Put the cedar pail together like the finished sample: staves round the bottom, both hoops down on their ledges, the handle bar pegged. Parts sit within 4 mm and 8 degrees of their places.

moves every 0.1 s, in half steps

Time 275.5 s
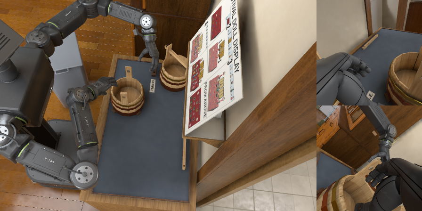C562 R456745399530592525549462579041t513512605i518566605m503567605r490567602l477569592e449721296 L498749438459584463427495568063t512498604i517422606m504422605r489422602l477424591e429712493

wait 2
Lt500501500
Lt500504500i501497500m500498500r500506499l500499500
Lt500507500i502493499m501494500r501527492l501514502
Lt500510500i502493500m501490501r502542472l505537492
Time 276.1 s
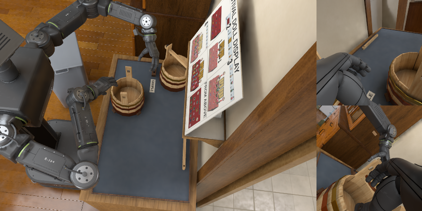C562 R456745399530592525549462579041t513512605i518566605m503567605r490567602l477569592e449721296 L498749438459584463427495568070t512502604i518419605m504420605r489432600l477427592e429712493

Lt500508499i502492499m501490500r502534459l506543470
Li501495499r502516466l503526459
hold
Lr500500496l499498487
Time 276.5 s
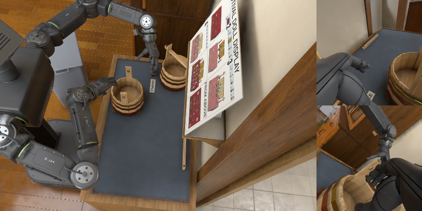C562 R456745399530592525549462579041t513512605i518566605m503567605r490567602l477569592e449721296 L498749438459584463427495568081t512510603i520411605m505410605r492466559l482468554e429712493

Lr500500498
R498496474t500505500i500495500m500495500r500495500l500496500 L503504514507488496500t500490501i500506501m501506500r500500497l500499498
R496490435500502500500l500491500 L512512541521466492500t500485501i500511501m501511500
R505488402501504502500t500505500i500495500m500495500r500494500l500496500 L520520566532446488500t500485501i500511500m500512500
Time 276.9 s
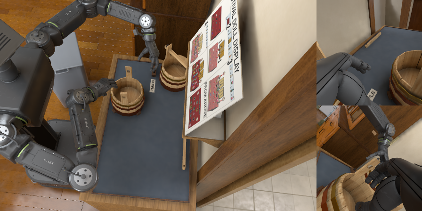C562 R457744396530592525549462578035t513516605i518563605m503563605r490563603l476564592e447721292 L499751441463585464423493563072t512501604i520418607m506416605r492466556l482467550e427711495

R518492388502510504500t500505500i500496500m500495500r500495500l500497500 L524526580539434485500t500488500i500507499m500512500
R545502393501518506500t500501500i500501500m501500500l500498500e434486399 L527530581541430484500t500487500i500507499m500512500
R572512406501526511500t500505499i500498500m500499500 L527536576543430483500t500486500i500511500m500512500
R596520419502532513500t500502500m500498500 L528542569543430483500t500487500i500511500m500512500
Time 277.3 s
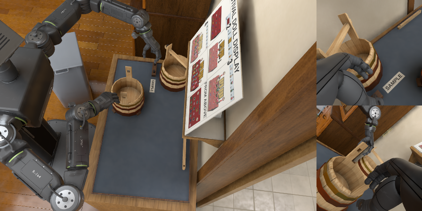C562 R463744379529593523557463574028t513520605i518561605m504560605r490558603l476561592e437719276 L503756454482595474404489528042t512485605i520430605m505432605r492467556l482467550e419710499

R607526424502534513500t500503499i500499500m500499500 L527548558543430483500t500495500i500512500m500512500
R613528426504536512500t500504499i500499500m500499500 L526554547539434485500t500497500m500505500
R614528428504538512500t500501500 L523560538535444485500t500498500i500506500m500505500
R615528429504538512500t500503500i500498500m500499500e496502496 L518566527528458488500t500498499i500501499m500502499e527510487
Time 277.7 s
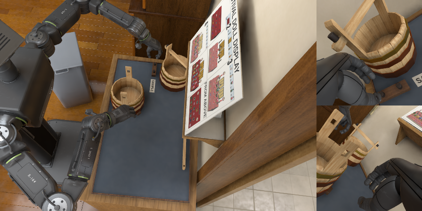C562 R481749366526594520573467560023t513524604i518559605m503559605r490558603l476560592e432721271 L508765464496600492401495489024t512478605i520442606m505442605r492467556l482467550e420711499

R615528429502538513500 L511576517518472491500t501496499i500502499m500503499r500500498l501500498e527510487
R616528429502538513500t500497500 L504566509t500499500i500501500m500501500r500499500l501500500e521514487
R616526429502538513500 L499544503505494497500t500497500i500503500m500501500r500500499l500500499e513508494
R615528429504538512500 Li500502500m500501500r500500498l500500499e507504496
